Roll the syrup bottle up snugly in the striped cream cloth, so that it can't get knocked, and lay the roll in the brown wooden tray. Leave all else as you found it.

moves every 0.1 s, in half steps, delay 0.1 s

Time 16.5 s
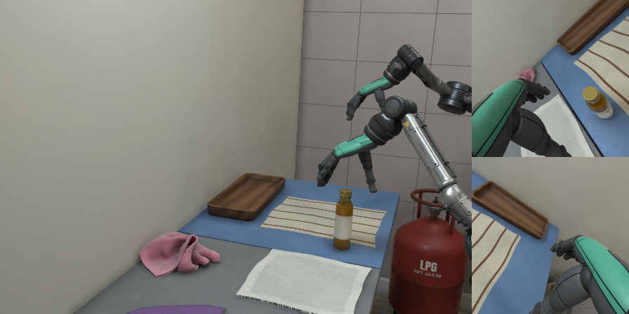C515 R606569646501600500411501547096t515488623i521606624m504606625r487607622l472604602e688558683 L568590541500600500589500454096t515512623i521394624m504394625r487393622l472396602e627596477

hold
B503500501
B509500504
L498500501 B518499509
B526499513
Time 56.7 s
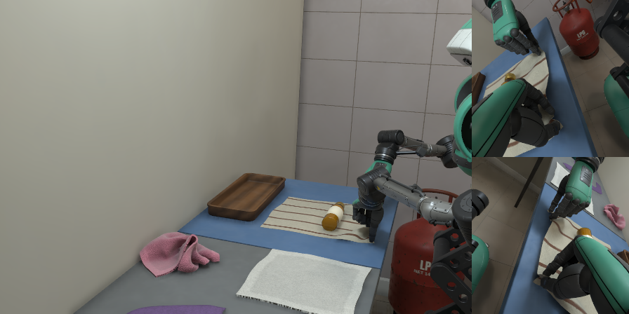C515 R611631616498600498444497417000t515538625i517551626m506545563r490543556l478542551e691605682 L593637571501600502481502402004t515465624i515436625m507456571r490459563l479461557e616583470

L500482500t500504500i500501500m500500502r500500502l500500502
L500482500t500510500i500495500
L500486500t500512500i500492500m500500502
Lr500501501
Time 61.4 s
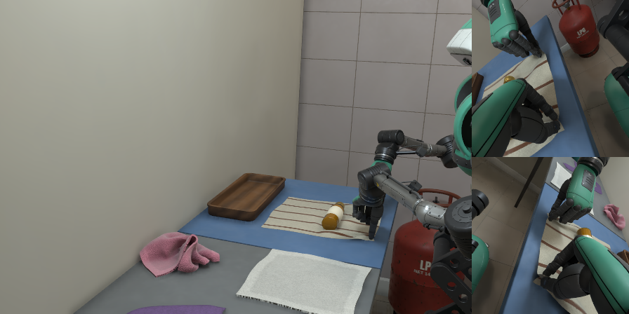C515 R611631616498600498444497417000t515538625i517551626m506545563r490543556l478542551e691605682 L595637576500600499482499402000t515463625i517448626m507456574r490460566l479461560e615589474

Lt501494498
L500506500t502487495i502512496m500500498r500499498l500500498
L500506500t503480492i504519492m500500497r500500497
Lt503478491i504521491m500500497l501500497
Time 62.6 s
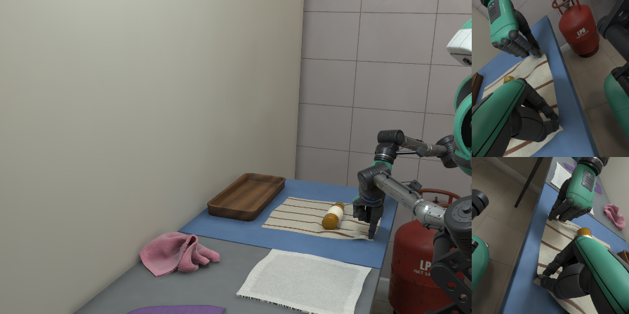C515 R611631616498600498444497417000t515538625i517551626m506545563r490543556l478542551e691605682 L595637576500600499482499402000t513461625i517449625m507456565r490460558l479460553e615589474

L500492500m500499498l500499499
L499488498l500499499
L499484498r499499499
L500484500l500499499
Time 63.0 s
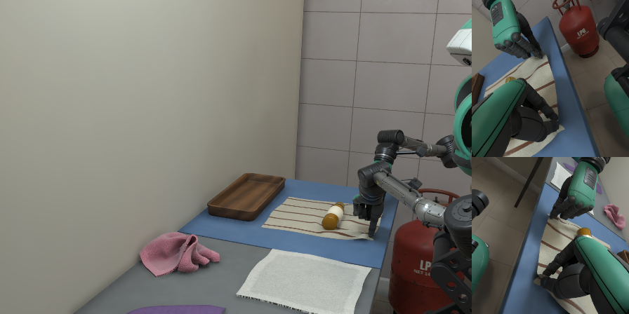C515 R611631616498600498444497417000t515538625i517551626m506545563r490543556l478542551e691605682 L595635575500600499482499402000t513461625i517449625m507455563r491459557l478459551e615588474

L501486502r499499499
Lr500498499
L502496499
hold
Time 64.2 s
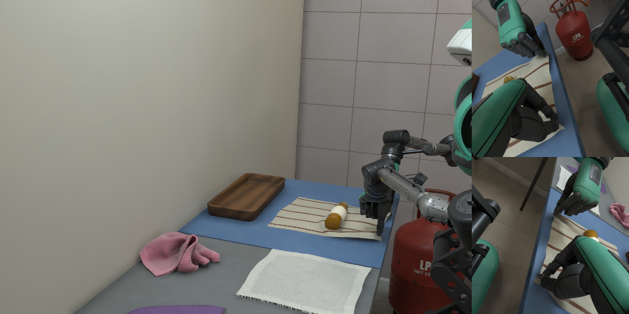C515 R618631614505600495444499417000t515538625i517551626m506545563r490543556l478542551e695603683 L600633572506600496482497402000t513461625i517449625m507455563r490457556l478458551e615584472

R524500495497500495500 L515500490497500495500
R516500497 L510500493498500496500
hold
hold
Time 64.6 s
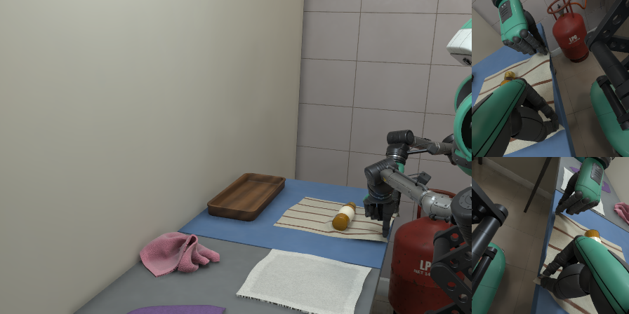C515 R622631613508600494444499417000t515538625i517551626m506545563r490543556l478542551e697602684 L602633570510599495482496402000t513461625i517449625m507455563r490457556l478458551e615582470

hold
R487484504498500496500 L489484505498500496500
R476470510496500493500 L477468511496500493500
R465460515496500491500 L466460517496500491500
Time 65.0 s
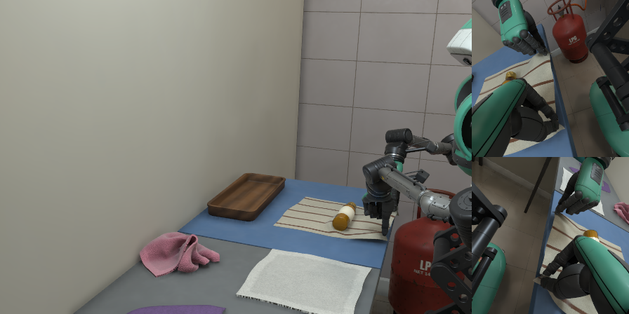C515 R621629614509599493444499417000t515538625i517551626m506545563r490543556l478542551e696602684 L601631571512599494482496402000t513461625i517449625m507455563r490457556l478458551e615582471

R461458517495500489500 L462456519496500491500
R458456519495500489500 L461454519496500491500
R458456519496500491500 L458456519496500491500
R454462520496500491500 L454462520496500491500
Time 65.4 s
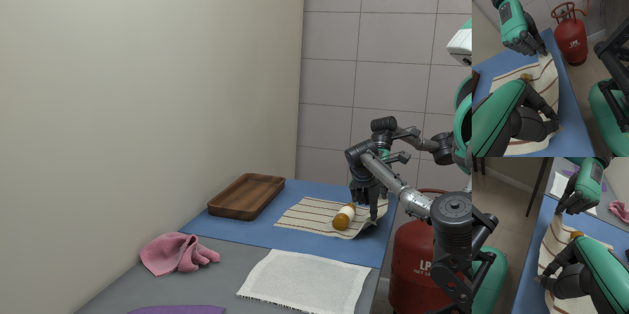C515 R613620618516598489444500417000t515538625i517551626m506545563r490543556l478542551e686603683 L593622575519598491482495402000t513461625i517449625m507455563r490457556l478458551e609588479

R452470524497500490500 L449468523494500492500
R448480526497500490500 L446478527494500492500
R444488526496500491500 L444486527496500491500
R444498526496500491500 L444496527496500491500
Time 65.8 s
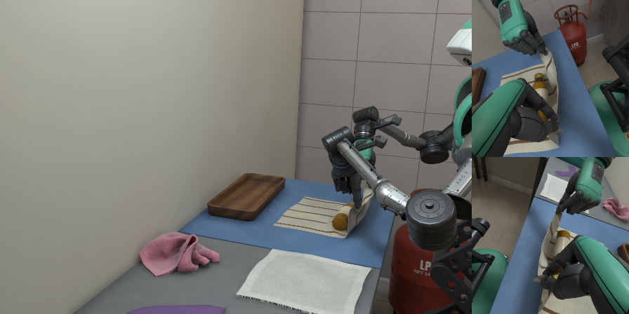C515 R603615623523596487444502417000t515538625i517551626m506545563r490543556l478542551e674601682 L583616580525596488481492402000t512461625i517449625m507455563r490457556l478458551e600592490

R445508525495502489500 L444508527496502491500
R448522526495502489500 L446520527496502491500
R452532524496500491500 L450530525495500489500
R458540519496500491500 L455540522496500491500
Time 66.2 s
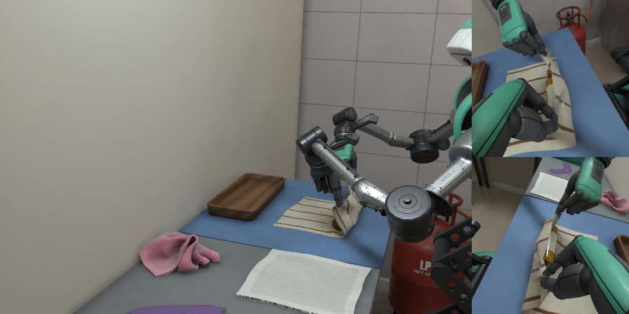C515 R591617628531593482444503417000t515538625i517551626m506545563r490543556l478542551e664600680 L571618585532593484480490403000t512461625i517449625m507455563r490457556l478458551e593593502

R463544516498500492500 L462546519496500493500
R471544514499500494500 L470546515497500495500
R478542511498500496500 L477544511498500496500
R487540506 L486540507499500498500t506479492
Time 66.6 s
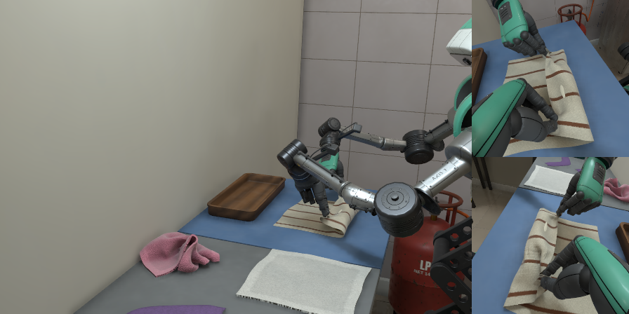C515 R584626631536591480444504417000t515538625i517551626m506545563r490543556l478542551e658600676 L564628589538591482479489403000t511458624i517452625m507455563r490457556l478458551e591594511

R495534503 L495536503t506481493
R505530497 L505530497t508482494
R513524494 L513524496i503514493
R511514495 L511514495t507503502i499494502m500500502r500501502l501501502
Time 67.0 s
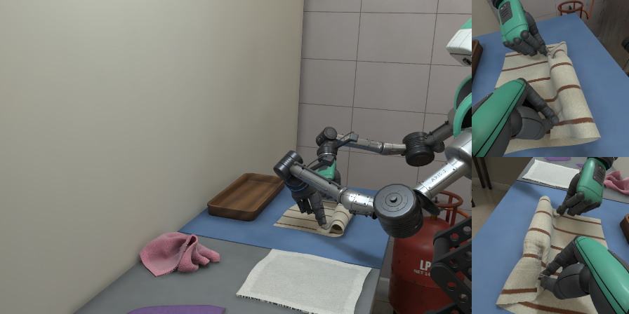C515 R584634631537591480444504417000t515538625i517551626m506545563r490543556l478542551e658601674 L563635589539590481479489403000t508454622i518456623m507455563r490457556l478458551e591596514

R504504498500500500500 Lt509484494i503514493m500501504r500501503l501501503
Lt509483494m500500502r500501502l500501502
R500500500 Li503516492m500500499r500499499l500500499
hold
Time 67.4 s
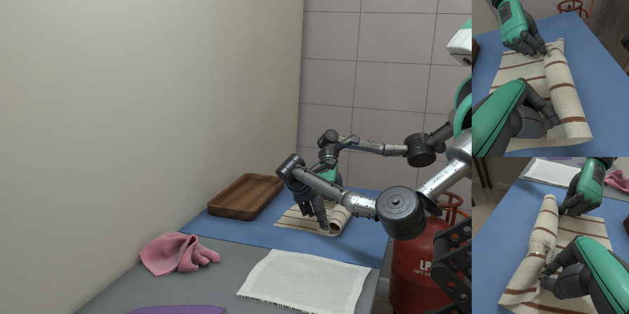C515 R584635631536591480444504417000t515538625i517551626m506545563r490543556l478542551e659602674 L564636588538590481479489403000t508454623i518456623m507456565r490458558l478459553e592597513

Lm500500498
Lt509484494l500499499
Lr500500499
Lm500500499
Rt501517494i502485493m500500501r500500501l500499501 Lt508490496i501507496m500500501r500501501l501501501
Rt501503498i500500499m500499506r500498506l501498503 Lt508505500i499492501m500501505l501502504
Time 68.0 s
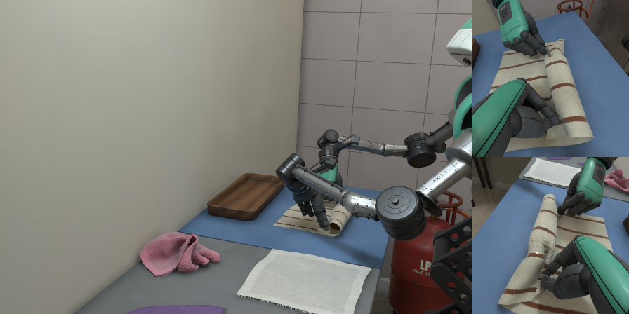C515 R584635631536591480444504417000t515538625i517551626m506545563r490543556l478542551e659602674 L564636588538590481479489403000t508453623i518457623m507455563r490457556l478458551e592597513

Rt500491499i498514500m500498508r500498505l501498507 Lt507518502i497477503m500501509r500502505l500501505
Rt499488500i496516500m500500506r500498508l501498507 Lt507520502i497477502m500500506r500502508l501502507
Rt500487500i497516500m500500506 Li497480503m499500506l500501505
Rt500494500i499507500m500501503r500500504 Lm499500502r500500505l501501503
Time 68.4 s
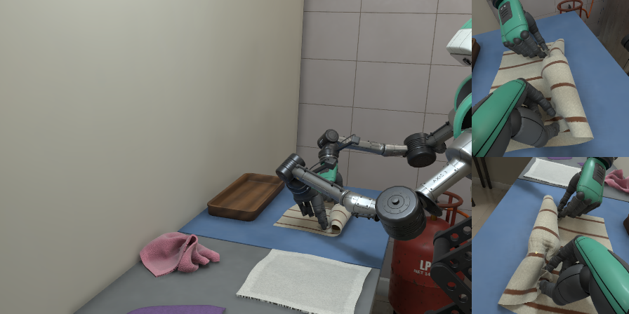C515 R584635631536591480444504417009t515530624i516564626m506544571r490540563l479539558e659602674 L564636588538590481479489403008t514469624i516437625m507456571r490460563l479461557e592597513

Rl500500501 Lm500500502r500500502l500500501
R500498500m500500501 Lm500500501
Li500498500
L500498500
hold
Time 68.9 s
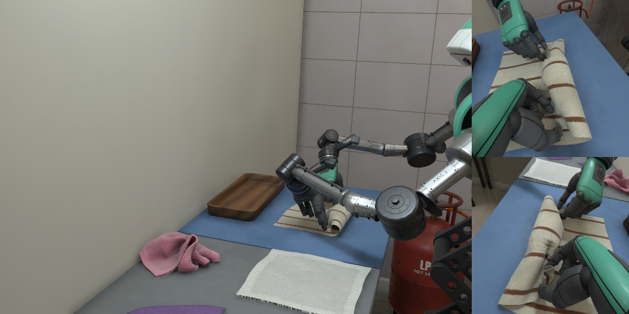C515 R584635631536591480444504417015t515526624i515568625m506544574r490540566l479539559e659602674 L564636588538590481479489403014t515474624i515433625m506456574r490460566l479461559e592597513

R502498499
L501498502i499500500
R500496500 L501496502
R495486503 L495486503
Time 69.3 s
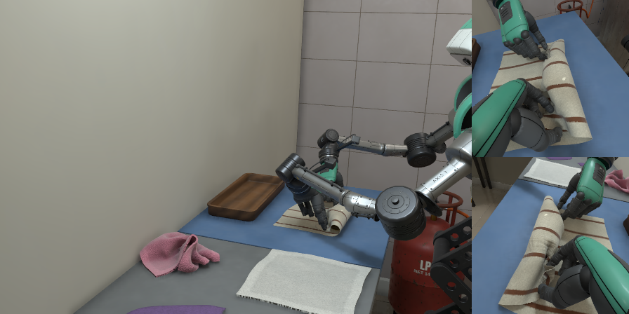C515 R585634631536591480444504417015t515526624i515568625m506544574r490540566l479539559e660602674 L564636588538590481479489403015t515474624i515432625m506456574r490460566l479461559e592597513

R487470506 L487472504
R482458509 L481460507
R480452510 L481452507500498500500
R482454504502508504500 L481448498500492504500
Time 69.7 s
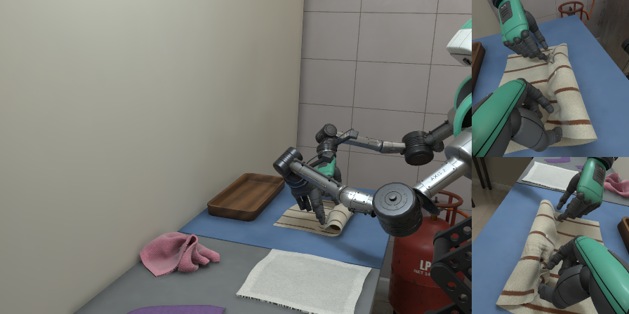C515 R582629632536591480444504417015t515526624i515568625m506544574r490540566l479539559e657600675 L562631589538590481479489403015t515474624i515433625m506456574r490460566l479461559e590595514

R487458495503518510500 L480446483501484511500
R495474485505526515500 L483452466501478515500
R502488477506530517500 L490462453502472517500
R506496472506532517500 L494470447503468519500
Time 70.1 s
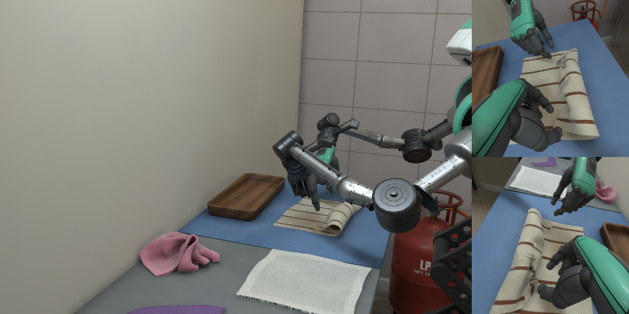C515 R579621632529593478435502424015t515526624i515568625m506544574r490540566l479539559e658599676 L558620587534593486490488401015t515474624i515433625m506456574r490460566l479461559e589592510

R507498474504532518500 L494470447503468519500
R506500472504532518500 L494470447501468520500
R506498472505534520500 L495470449501470520500
R506498472507534519500 L495472449502470521500
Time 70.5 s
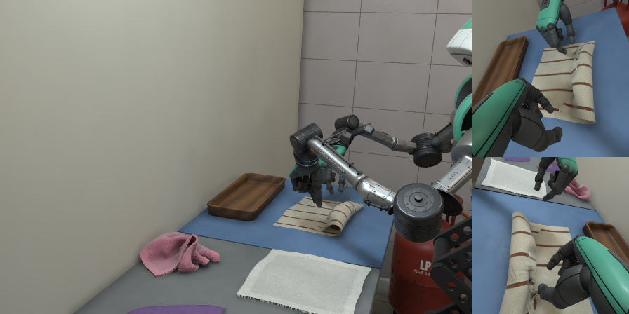C515 R580621626511597477419496441015t515526624i515568625m506544574r490540566l479539559e667603678 L556614576522597494515490402015t515474624i515433625m506456574r490460566l479461559e596589493

R506498472506532517500 L492472448503468521500
R506498471506532517500 L493472450503470519500e541448429
R506498471505532520500 L495474453502472517500
R506498471505532520500 L497478462500476513500
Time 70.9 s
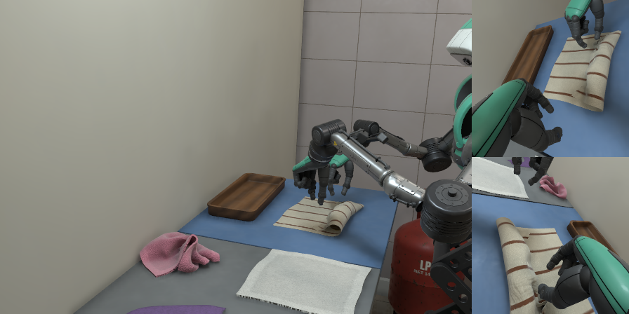C515 R580621620494598481409487461015t515526624i515568625m506544574r490540566l479539559e674607676 L554608565508600499537496407015t515474624i515433625m506456574r490460566l479461559e604581478

R506498472507532519500 L497486472500484509500
R505498473507532519500 L497492486501492506500
R504498471506534517500
R504498471506534517500
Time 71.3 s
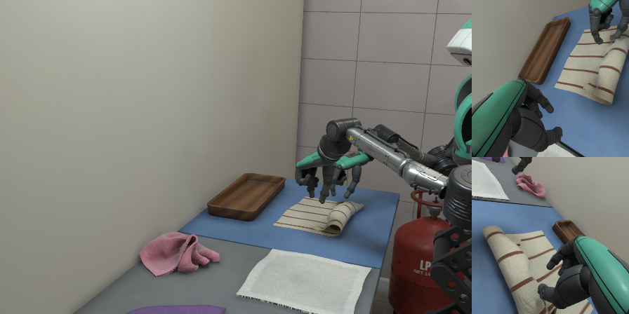C515 R581620614477597488405475483015t515526624i515568625m506544574r490540566l479539559e679613669 L553604560500600500549500413015t515474624i515433625m506456574r490460566l479461559e609571470

R504498471507532519500
R506498471507532519500
R506498471507534519500
R504498471507532519500
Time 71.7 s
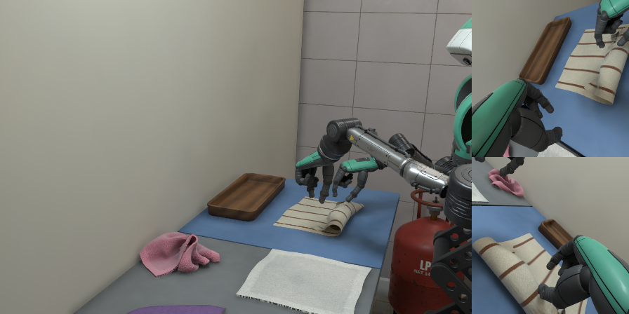C515 R581620608464593499407464504015t515526624i515568625m506544574r490540566l479539559e681620658 L553604560500600500549500413015t515474624i515433625m506456574r490460566l479461559e609571469

R505500473506530517500
R503500479504524513500
R501498484504518512500
R501498493
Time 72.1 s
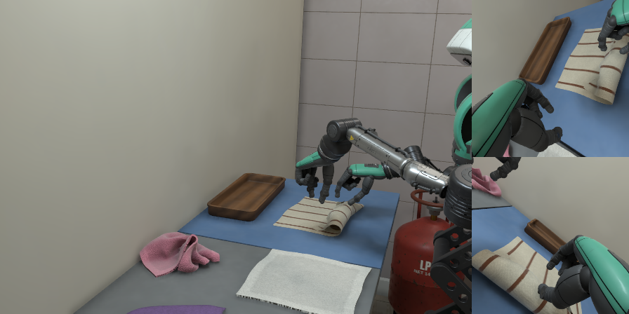C515 R582620603454588511415453522015t515526624i515568625m506544574r490540566l479539559e683623646 L553604559500600500549500413015t515474624i515433625m506456574r490460566l479461559e609571469

R501500497501504502500
hold
hold
hold
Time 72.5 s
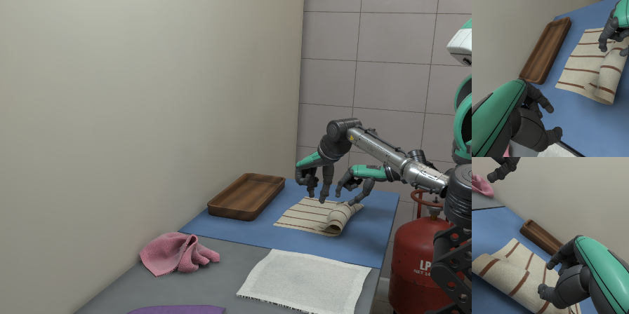C515 R582620602452587514417450526015t515526624i515568625m506544574r490540566l479539559e682624644 L553604560500600500549500413015t515474624i515433625m506456574r490460566l479461559e609571469

Rt509505501i499508501m500500504r500500501
Rt535521494i499529498m499506525r500498510l500500502
Rt549540480i504556487m496543550r497518544l498503523
Rt541555464i509561476m499589538r492567551l490534544
Rt509559456i508544475m501602502r492601522l483571532
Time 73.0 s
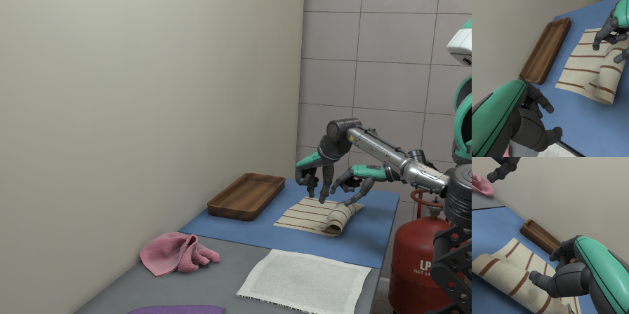C515 R582620602452587514417450525015t548543620i517598624m505549601r490539581l478538565e682624644 L553604559500600500549500413015t515474624i515433625m506456574r490460566l479461559e609571469

Rt490543465i507520484m499570478r495583493l484575506
Rt487522482i504508491r499541481l488548487
Rt492506496m499509492l497518488
Rt508494503m499503497r500507493l499508493
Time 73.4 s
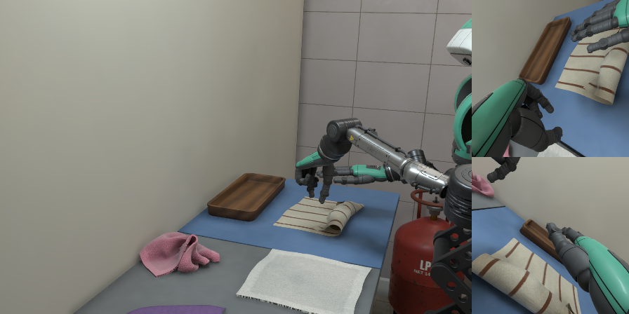C515 R582620602452587514417450525028t559602574i526641600m505650605r482638604l462614593e682624644 L553604559500600500549500413015t515474624i515433625m506456574r490460566l479461559e609571469

Rt517489503i500501499r500505495
Rt517489502
Rt517490497
Rt516491493
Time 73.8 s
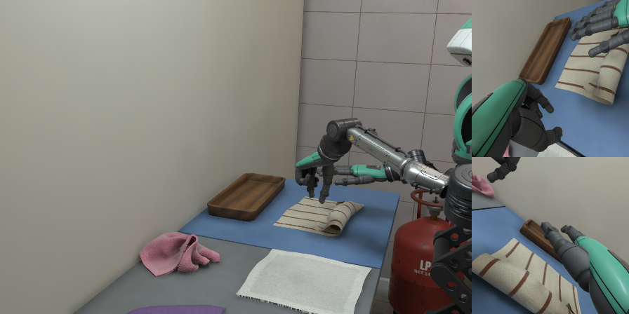C515 R582620602452587514417450525039t571594577i527643597m504653602r482644598l461621587e682624644 L553604559500600500549500413015t515474624i515433625m506456574r490460566l479461559e609571469

Rt513494493
Rt510494495
Rt509493496
Rt512489495
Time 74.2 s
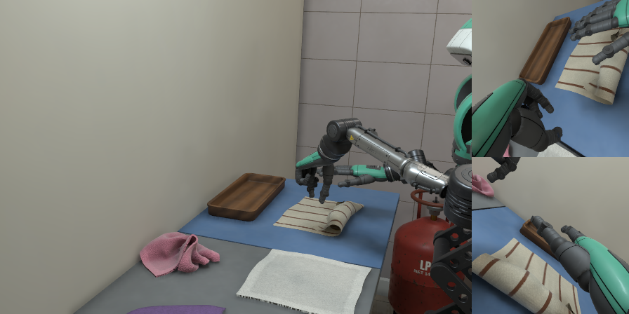C515 R582620602452587514417450525048t587586570i526643597m504653602r482644598l461622587e682624644 L553604559500600500549500413015t515474624i515433625m506456574r490460566l479461559e609571469

Rt513487495
Rt512486495
Rt511486495
Rt510486494
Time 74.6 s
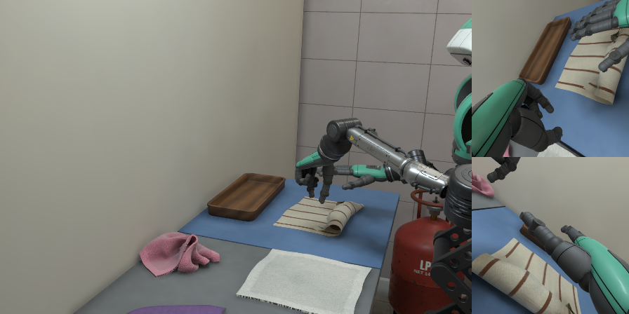C515 R582620602452587514417450525061t601572565i527643597m504653602r482644598l461622587e682624644 L553604559500600500549500413015t515474624i515433625m506456574r490460566l479461559e609571469

Rt509485494
Rt508485494 Lt500502501i500496501m500501502
Rt507485494 Lt500513502i501486502m499498517
Rt507484493 Lt500526501i504473501m498478540
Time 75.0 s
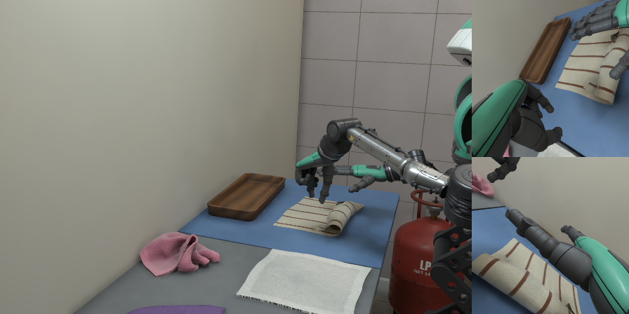C515 R582620602452587514417450525079t613555558i526643597m504653602r482644598l461622587e682624644 L553604559500600500549500413015t515474624i515432625m506456575r490460566l479461559e609571469

Rt506484492 Lt501533499i507469499m499455547
Rt505484492 Lt501527497i505478498m500446532
Rt503485493 Li505487497m502459512
Rt503485493 Lm502476501
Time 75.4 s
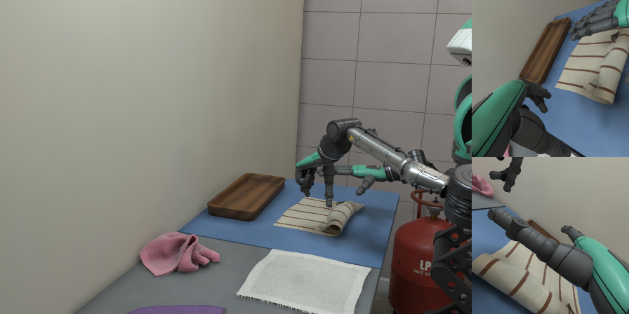C515 R582620602452587514417450525096t621536549i526643597m504653602r482644598l461622587e682624644 L553604559500600500549500413084t515507625i521399626m505417624r490460566l479461559e609571469

Rt502484492
Rt501483491
R507506496t500486493
R517516489t500491495
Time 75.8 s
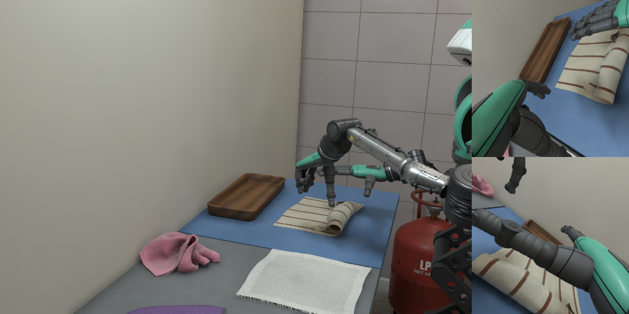C515 R582620602452587514417450525096t623517540i526643597m504653602r482644598l461622587e682624644 L553604559500600500549500413096t515512623i523394624m506394626r490460566l479461559e609571469

R531532478
R545546469
R548558467503500501500
R543564470
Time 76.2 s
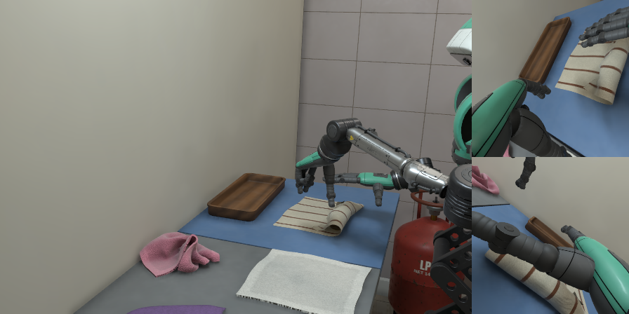C515 R588626598452587514417450525096t623509536i526643597m504653602r482644598l461622587e688624643 L553604559500600500549500413096t515512623i523394624m507394625r490460566l479461559e609571469

R528560480500498500500
R513548491e512498510
R504530498
hold
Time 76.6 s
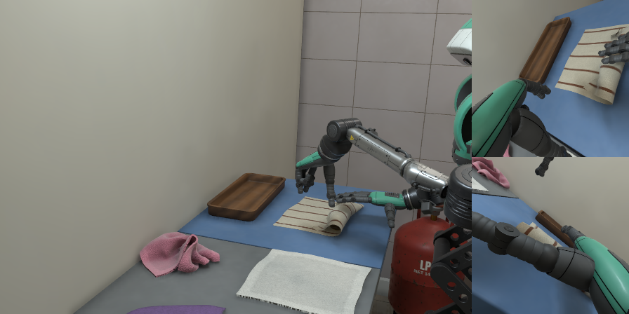C515 R594639594452586515417450524096t623508535i526643597m504653602r482644598l461622587e694624644 L553604559500600500549500413096t515512623i523394624m507394625r490460566l479461559e609571469

R500502500
hold
hold
Re490500507
Re467496528
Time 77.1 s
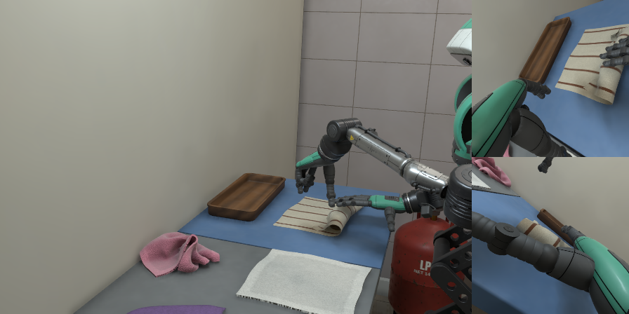C515 R594640593452587514417450524096t623508535i526643597m504653602r482644598l461622587e694624644 L553604559500600500549500413096t515512623i523394624m507394625r490460566l479461559e609571469

R500498500e445490543
Re434484548
Re434480543
R500500500500500500500e434476539
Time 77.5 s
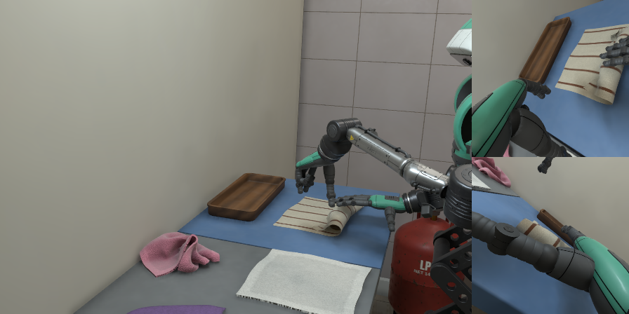C515 R594640593452587514417450524096t623508535i526643597m504653602r482644598l461622587e684622652 L553604560500600500549500413096t515512623i523394624m507394625r490460566l479461559e609571469

Re435472535
Re434470533
Re435466527
R499500503e453474519
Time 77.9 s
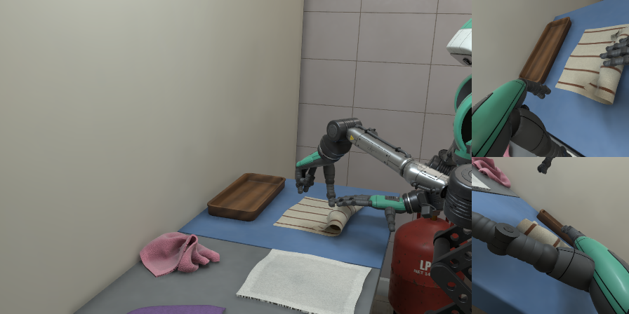C515 R594640593452586515417450524096t623508535i526643597m504653602r482644598l461622587e671617660 L553604559500600500549500413096t515512623i523394624m507394625r490460566l479461559e609571469

Re479488508
hold
hold
hold
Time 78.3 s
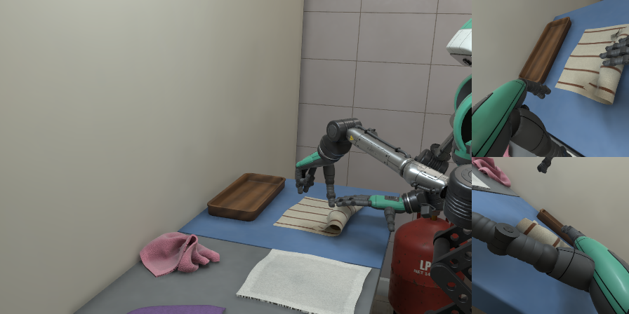C515 R594640594452587515417450525096t623508535i526643597m504653602r482644598l461622587e665613662 L553604560500600500549500413096t515512623i523394624m507394625r490460566l479461559e609572469

hold
R502510499
R501524497
R501532497
R500530500
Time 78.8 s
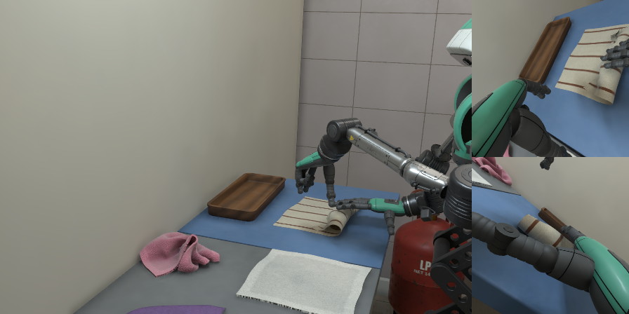C515 R594643593452587515417450525096t623508535i526643597m504653602r482644598l461622587e665614662 L553604559500600500549500413096t515512623i523394624m507394625r490460566l479461559e609571469

R489524505
R473518513
R459510520
R448508526498500496500
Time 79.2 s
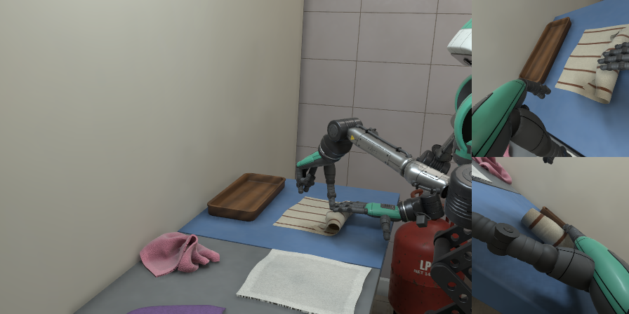C515 R590646595451586515418448524096t623508535i526646593m504654601r482646596l460625582e666614661 L553604559500600500549500413096t515512623i523394624m507394625r490460566l479461559e609571469

R444508527
R443508528
R444506527
R444506526
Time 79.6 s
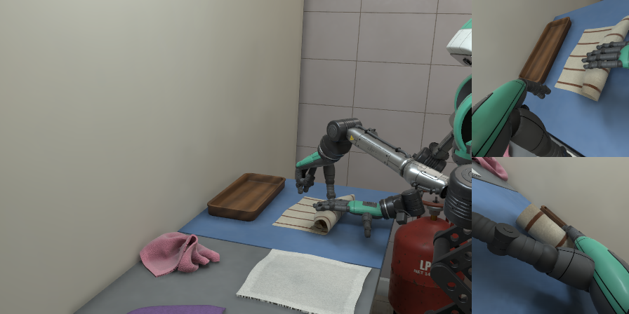C515 R579647600451586515417449524096t623508535i526644596m504653602r482645598l461625582e663612663 L553604559500600500549500413096t515512623i523394624m507394625r490460566l479461559e609571469

R444508526
R443508528
R444508527
R444508527
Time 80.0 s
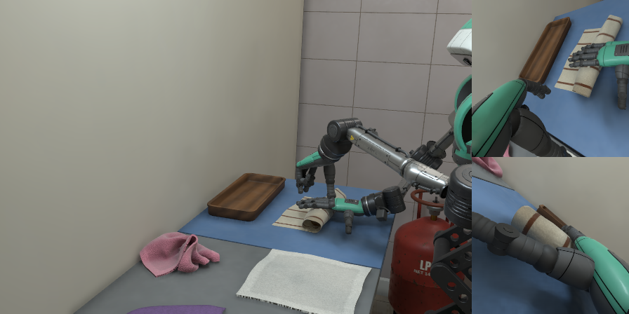C515 R567647606452586515417449524096t623508535i526644596m504653602r482645598l461623585e659610663 L553604559500600500549500413096t515512623i523394624m507394625r490460566l479461559e609571469

R450508525
R457508521
R472508516
R487510509
